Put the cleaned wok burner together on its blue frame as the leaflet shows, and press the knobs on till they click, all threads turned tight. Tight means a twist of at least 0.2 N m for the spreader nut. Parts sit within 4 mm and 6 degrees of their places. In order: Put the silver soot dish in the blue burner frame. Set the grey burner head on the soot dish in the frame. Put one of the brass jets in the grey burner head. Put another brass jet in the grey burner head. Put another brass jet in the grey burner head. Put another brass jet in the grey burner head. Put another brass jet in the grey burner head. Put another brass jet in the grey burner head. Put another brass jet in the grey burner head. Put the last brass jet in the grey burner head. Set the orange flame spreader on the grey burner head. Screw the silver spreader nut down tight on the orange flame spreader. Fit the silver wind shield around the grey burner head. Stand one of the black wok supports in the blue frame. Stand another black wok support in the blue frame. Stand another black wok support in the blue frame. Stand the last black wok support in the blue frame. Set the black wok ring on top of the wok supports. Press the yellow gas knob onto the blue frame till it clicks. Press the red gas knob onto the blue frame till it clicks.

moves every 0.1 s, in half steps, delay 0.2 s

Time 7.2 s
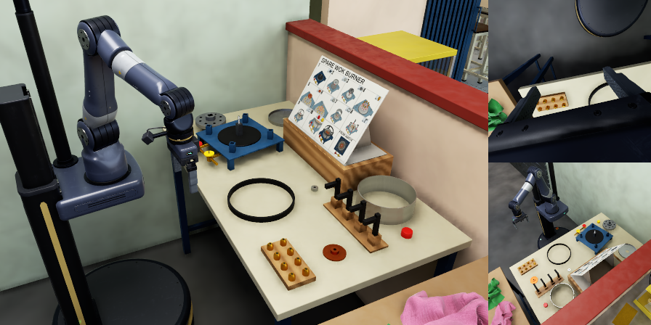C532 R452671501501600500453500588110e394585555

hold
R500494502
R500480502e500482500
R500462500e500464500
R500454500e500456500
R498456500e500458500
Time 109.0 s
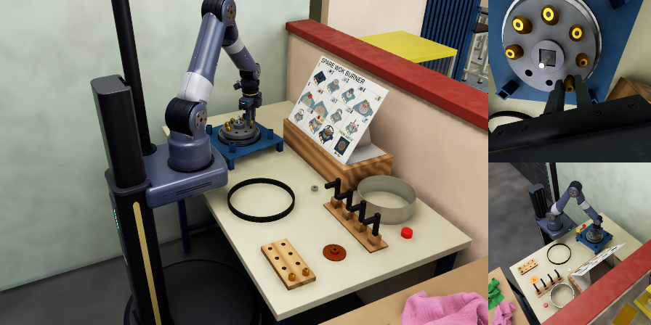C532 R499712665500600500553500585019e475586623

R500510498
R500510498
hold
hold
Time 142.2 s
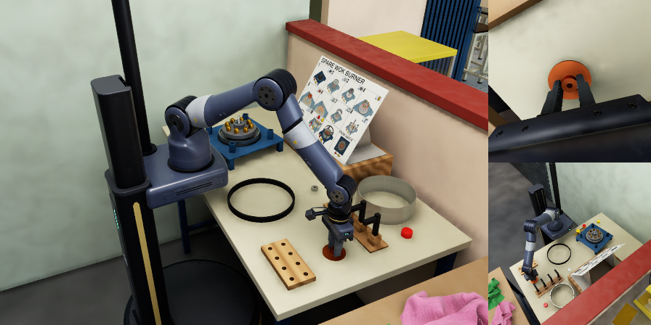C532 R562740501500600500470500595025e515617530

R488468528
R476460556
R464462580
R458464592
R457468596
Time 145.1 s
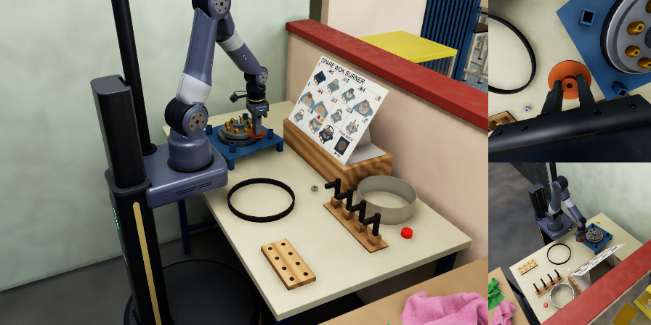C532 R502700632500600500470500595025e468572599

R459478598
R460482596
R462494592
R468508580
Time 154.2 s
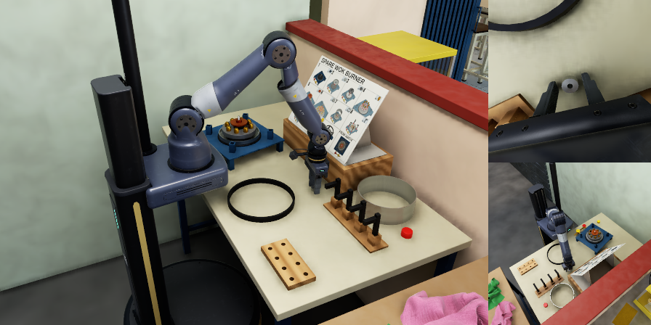C532 R558740584500600500478500598037e521606581

hold
hold
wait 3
R494486504500494500500
R488472512500486500500
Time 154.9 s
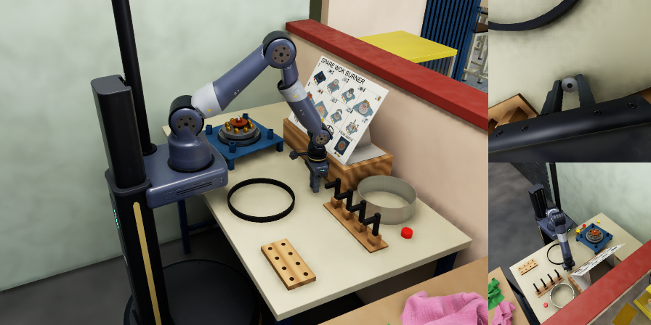C532 R557739584500600500477500597026e521606581

R480468524500476500500
R470470532500468500500
R468472536500464500500
R468474538500464500500
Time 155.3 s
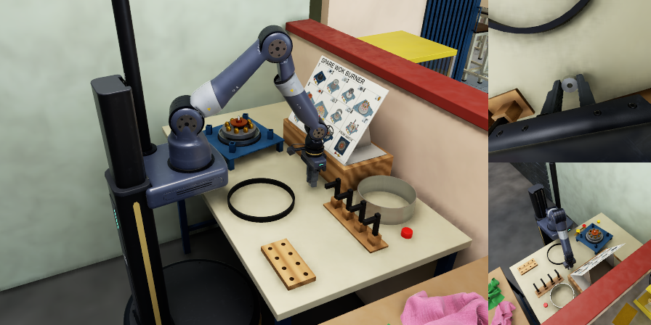C532 R553734589500600500462500592026e516600584

R468476538500464500500
R468476536500462500500
R470478536502464500500
R468480536502464500500
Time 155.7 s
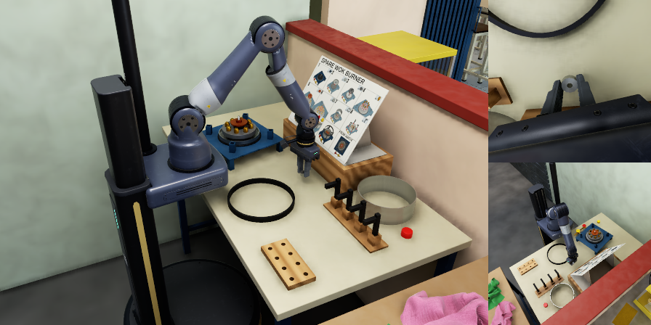C532 R546729597500600499437501578026e511595589

R468478538500462500500
R468480536500464500500
R468480536500464502500
R468480536500464502500
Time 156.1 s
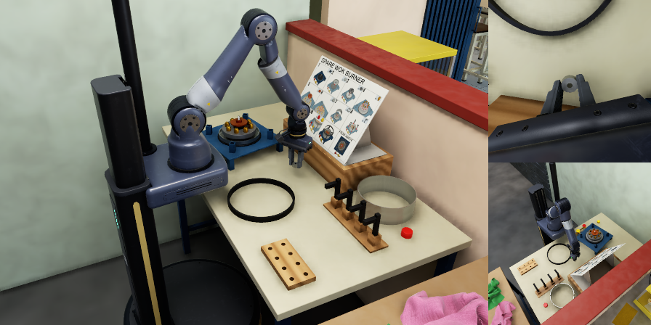C532 R539724606500600500416501555026e505590594

R468478536500464500500
R468480536502464500500
R468478536502464500500
R468480536500464500500
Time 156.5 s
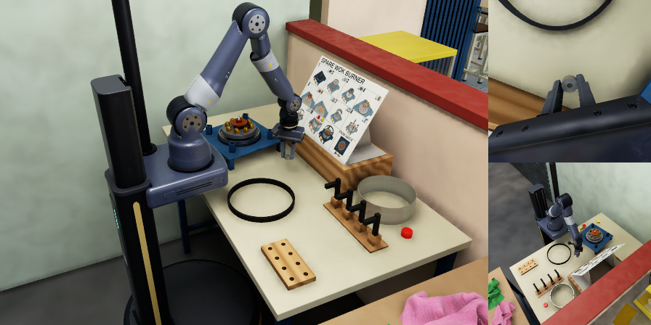C532 R533720614500600500406500533026e498586598

R468480536500462500500
R468480536500462500500
R470478536500464500500
R468480536500464502500
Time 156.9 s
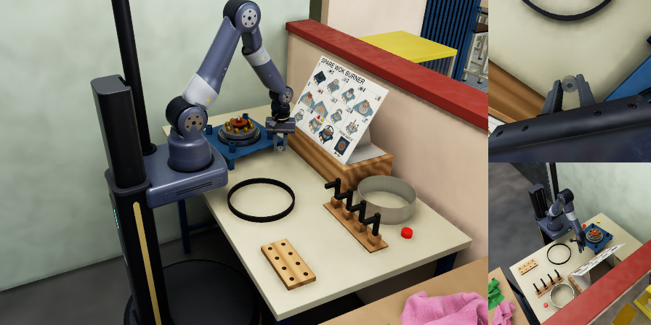C532 R526716622501600500400501505026e492583601

R468480538502464502500
R468480536502464500500
R470478536500464500500
R470478536500464500500
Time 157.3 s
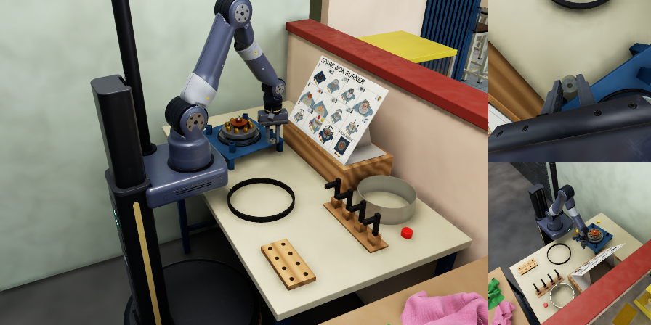C532 R518711631501600500403501474026e485580604

R468480536500464500500
R468480536500464500500
R470480536502464502500
R470480536502462502500
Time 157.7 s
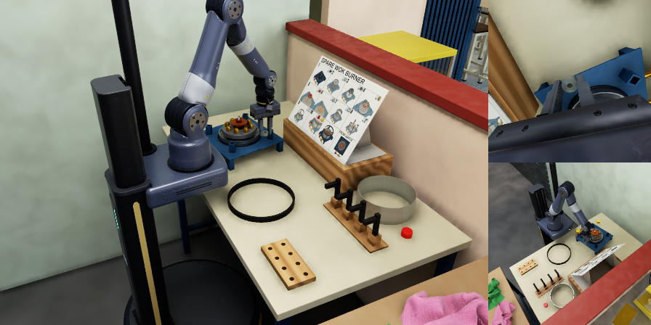C532 R511707639501600500414500449026e479578606

R468480536500464500500
R468480536500464500500
R468480534500464500500
R470480534500464500500
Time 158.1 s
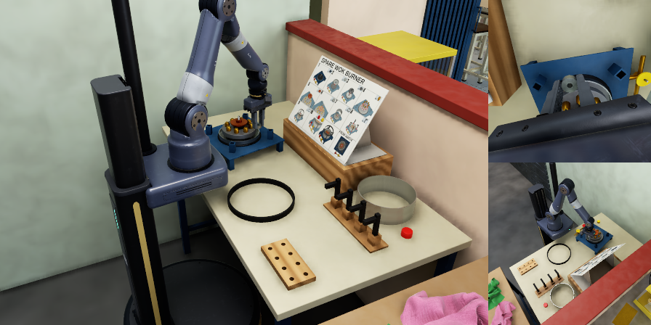C532 R504702647500600500432500427026e473577608

R470480536502462500500
R470482536502464502500
R468484536500464502500
R468486536500464500500
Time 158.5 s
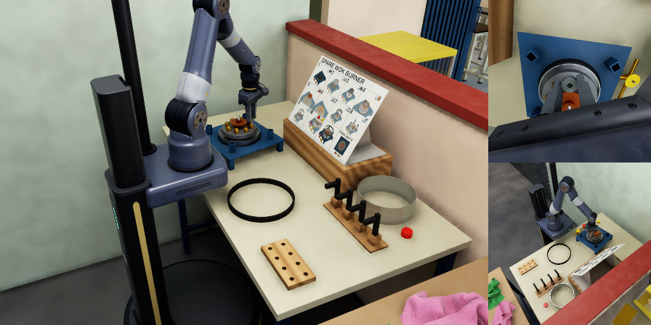C532 R497698656500600501455501411026e469576609

R468488536500464500500
R470490534500464502500
R472498534500466502500
R474506530502470500500
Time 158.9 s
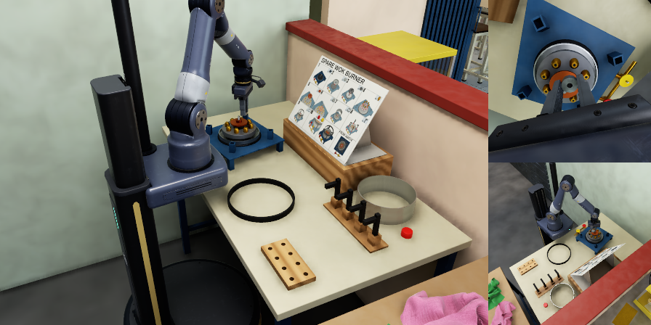C532 R491696663500600500478500402026e465576612

R480516520502478500500
R488522510500486500500
R496516504
hold
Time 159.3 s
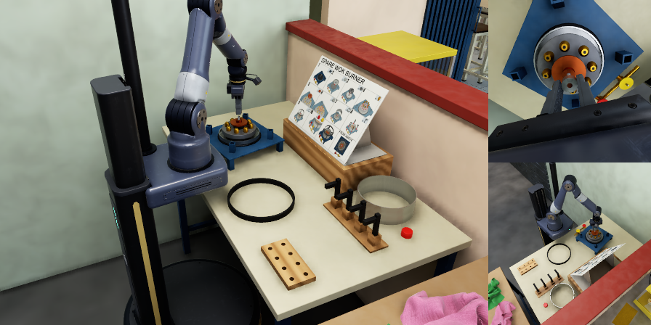C532 R487700668500600500496500400026e464578616

R500498498502500500500
hold
hold
hold
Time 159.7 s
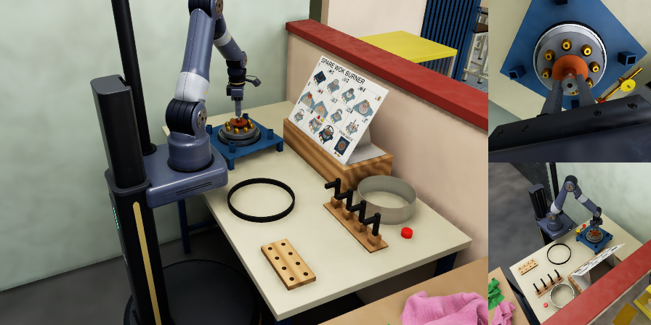C532 R487700668500600501496501400026e465579617

hold
R502498496
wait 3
R498502498
R496506500498500500500
R498512500
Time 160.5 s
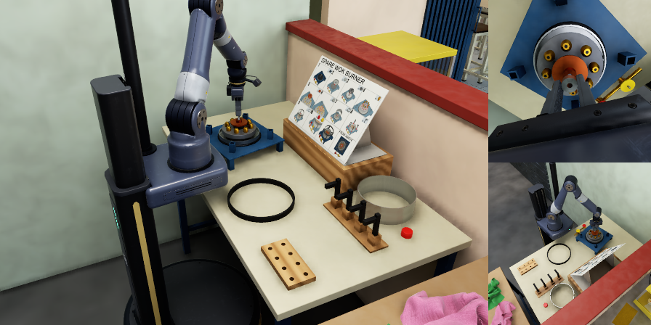C532 R487700668500600501496501400026e465579617

R500514498
R500522498
R500530498
R502528498
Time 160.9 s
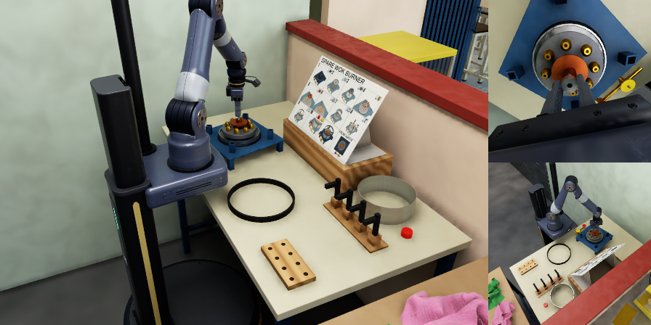C532 R486702668500600500496500400026e465579618

hold
hold
R500496500
R500482500
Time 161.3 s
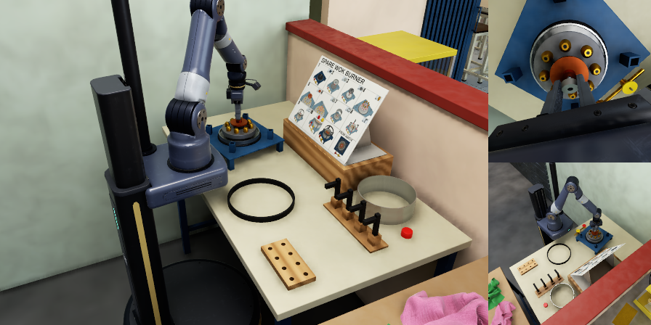C532 R486704668500600500496500400026e466581619

R500470500
R500468500
R500480498
hold
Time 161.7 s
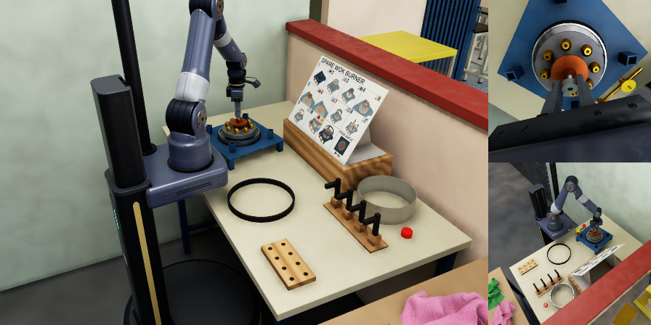C532 R486699668500600500496500400025e464579616

hold
R500510498
R500522498
R498524498
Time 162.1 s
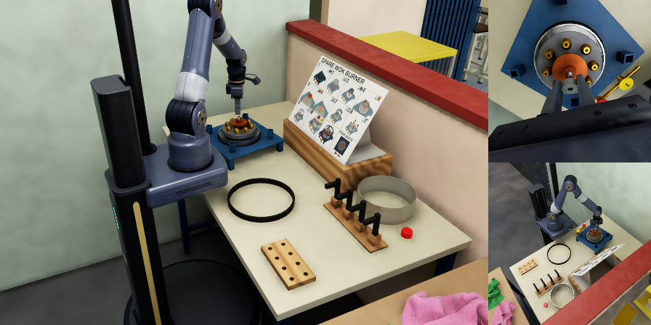C532 R486700668500600500496500400025e464579617

R498518496
R500516496
R502518498
R498516500
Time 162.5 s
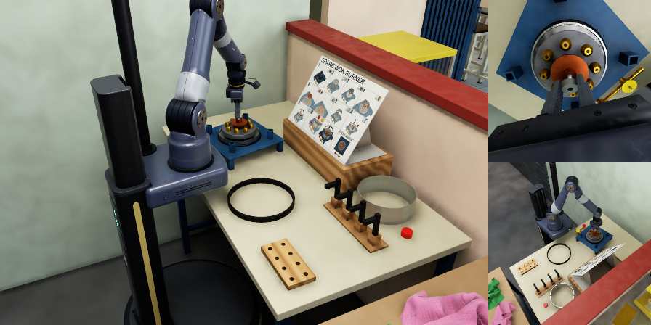C532 R486704668500600500496500400025e465580619

hold
hold
hold
R498498500
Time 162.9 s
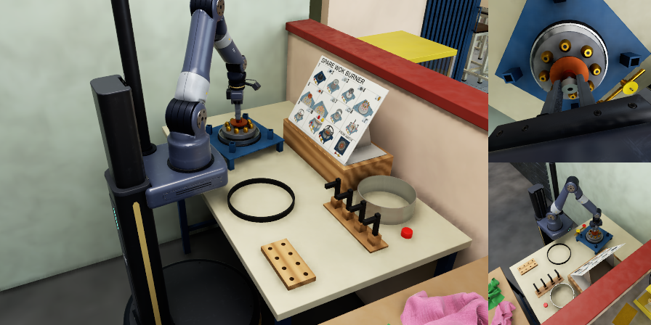C532 R486704668500600500496500400025e466581620

R500482500
R500470500
R500470498
R500482498
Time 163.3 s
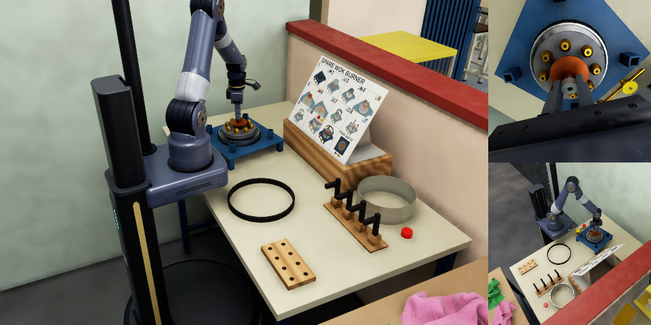C532 R486702668500600500496500400024e465579618

hold
hold
hold
R498506498
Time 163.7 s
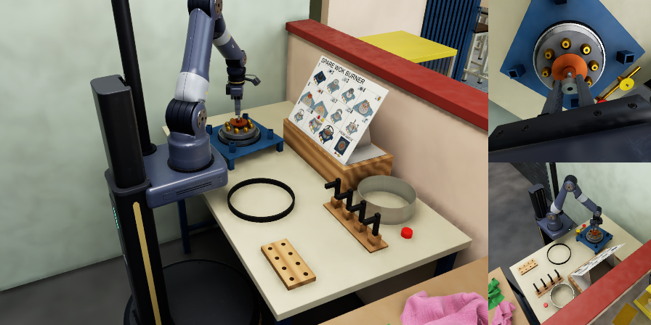C532 R486699668500600500496500400024e464578616

R498514498
R498516498
R498514498
R498514498
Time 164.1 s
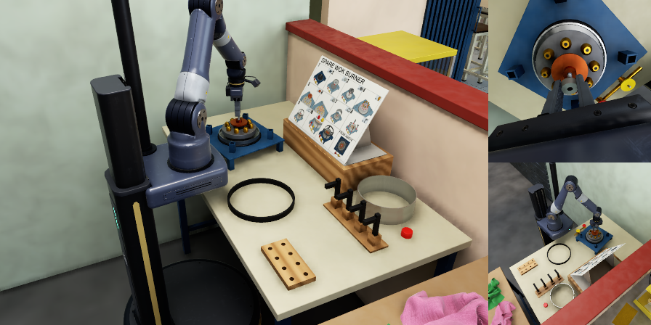C532 R486702668500600500496500400024e465580618

R498514498
R500518498
R500526498
R500528498
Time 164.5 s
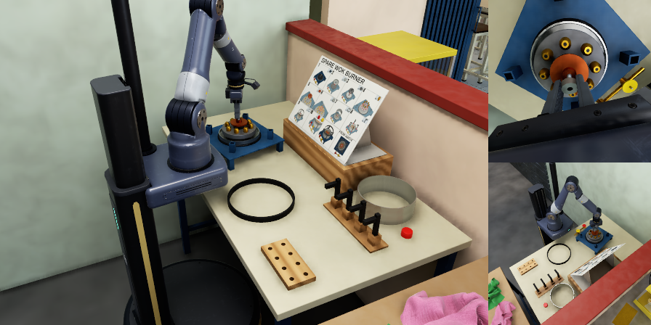C532 R485704668501600500496500400024e465580619

hold
hold
hold
R498502500
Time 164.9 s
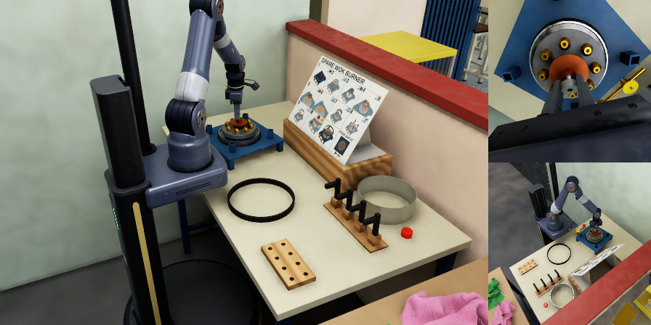C532 R486705668501600500496500400024e465581620

R498488500
R498476500
R498470500
R500480498
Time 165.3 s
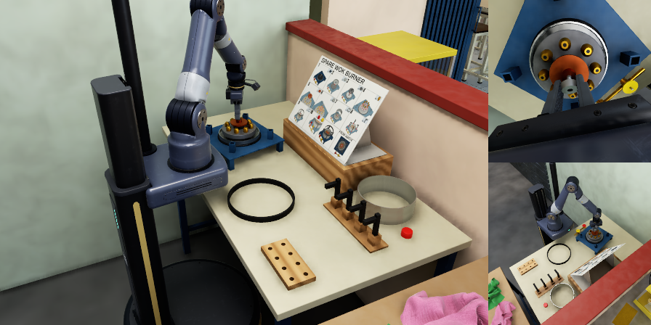C532 R485703668500600500496500400024e465580619

hold
hold
hold
R500500498502500508500
R500502496502500516500
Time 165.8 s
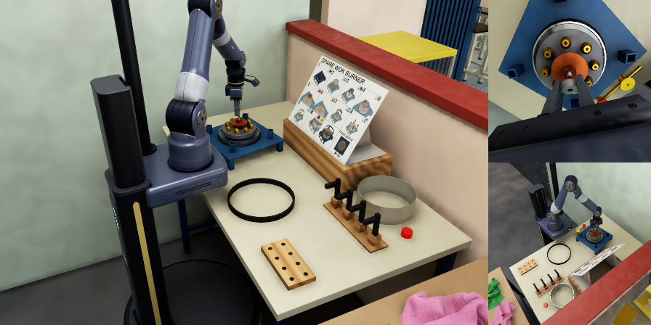C532 R485700668500600500496500400024e464579617

R500502496502500526500
R500502498502500534500
R500502496504500538500
R498502496504500538500
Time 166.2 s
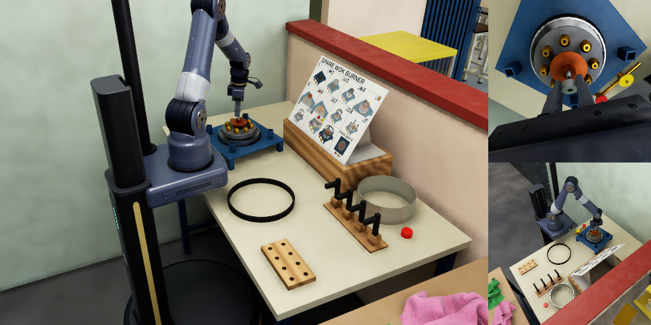C532 R485701668482598501496500400024e470581618

R498500496504500536500
R500500498502500534500
R500500498502500526500
R500500496502500516500
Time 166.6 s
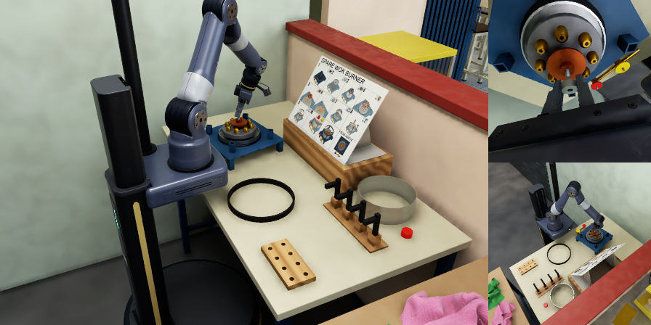C532 R485701668456590503496502400024e479586621

R498500496502500508500
hold
R500498498
hold
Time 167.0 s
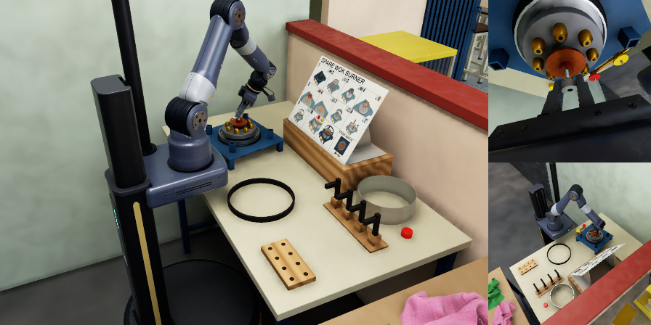C532 R485702668449586504496502400024e482588621

hold
R500502498
R500504498
hold
R498500498
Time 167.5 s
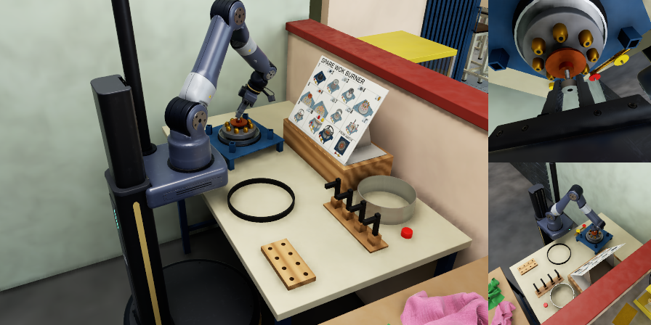C532 R485702668449586504496502400024e482588622

hold
hold
R500502498
R500504500
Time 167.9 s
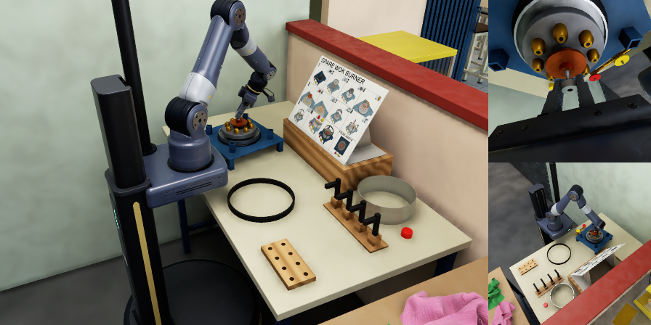C532 R485702668450586504496502400024e482588622

R500506500
R500506498
R500508498
R500506498
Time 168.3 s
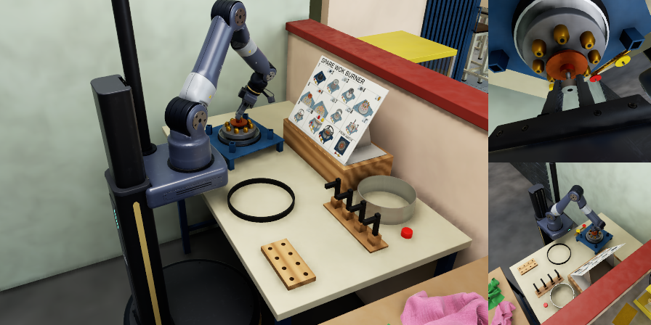C532 R485704668450586504496502400024e482589623

R500502498
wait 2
R500500496
R500502496500500500514
hold
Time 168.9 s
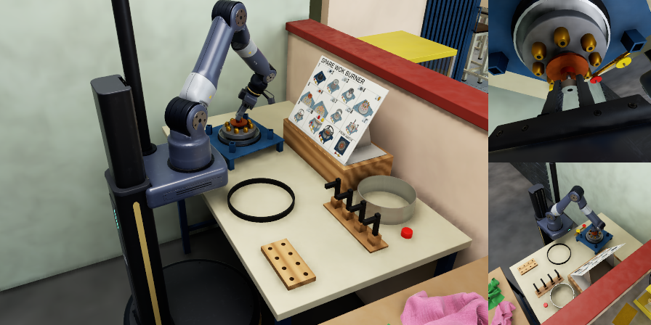C532 R485705668450586504496502400024e483590623

hold
hold
hold
hold
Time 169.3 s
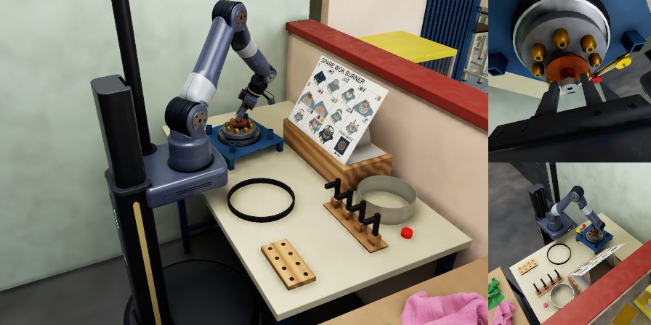C532 R485705668449586504496502400038e483590623

R500498498500494496500
R500498496500486490500
R500498496500478484500
R502500494500472482500
R502500496502470480500
R502498496502470480500
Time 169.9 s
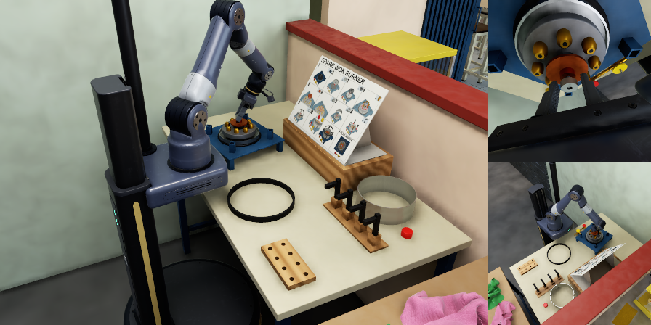C532 R485705668457590498509502400038e479588624

R502496496504468480500
R502498498506470480500
R502498498508470480500
R502496498508470480500
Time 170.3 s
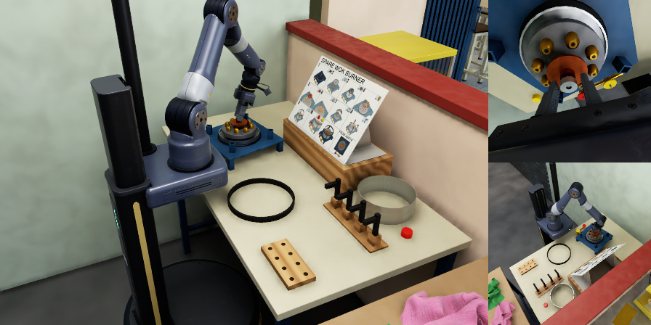C532 R486705667474596492534501406038e474586624

R502496500508468480500
R502496500510468482500
R502496500510472484500
R502496500510474486500
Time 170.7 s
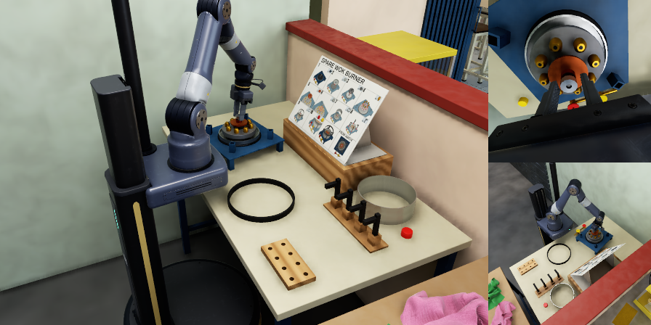C532 R486705668490599494556501417038e469583622

R500498500508480488500
R500498498506488492500
hold
R500498498502498500500
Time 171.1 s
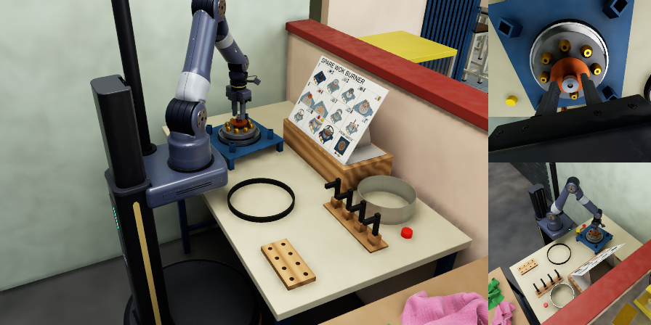C532 R487705668499600499567500426038e466581620

hold
hold
R502502498
R502504496500500500462
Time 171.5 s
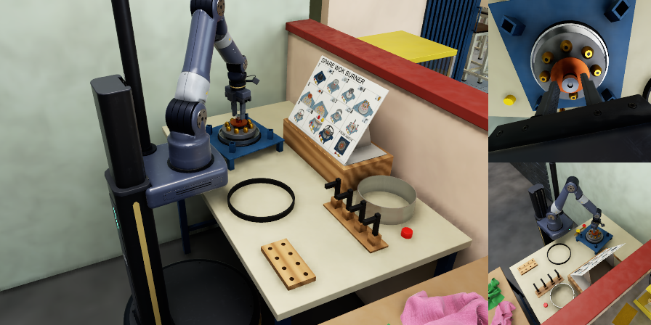C532 R487704668500600500568500427038e466580619

hold
R500500498
hold
hold
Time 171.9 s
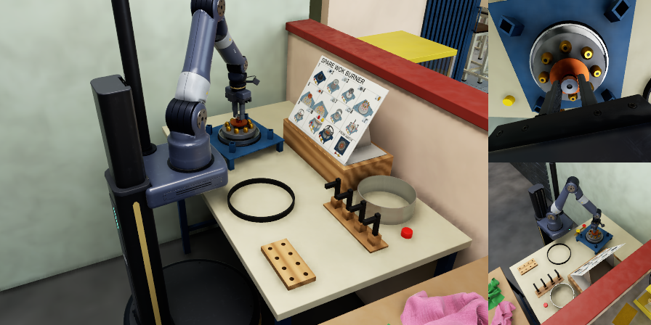C532 R487705668500600500568500427024e466581620

hold
R500500498500522500500
R500500498500548500500
R500500498500576500500
R500500498500594498500
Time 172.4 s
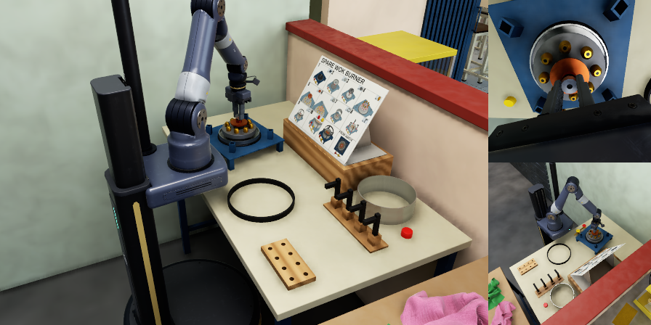C532 R487705668500600500554500416024e466581620

R500500498500604498500
R500500498500604498500
R500500498500606498500
R500500498500606498500
